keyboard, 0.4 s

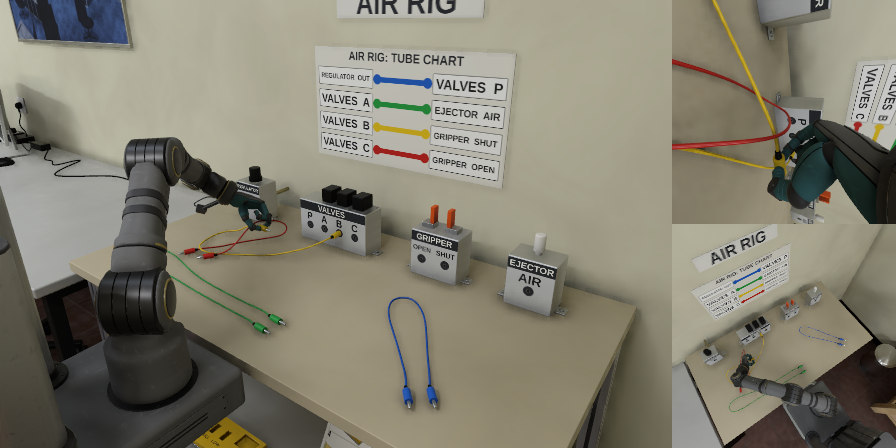R -195 529 1206, 48 76 -44, 68 0 74, 4, tips 13 26 92, 16 47 93, 6 38 52. Base. Camera 602, -1 40 92, 100 3 0

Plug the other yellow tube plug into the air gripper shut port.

> r6 x4
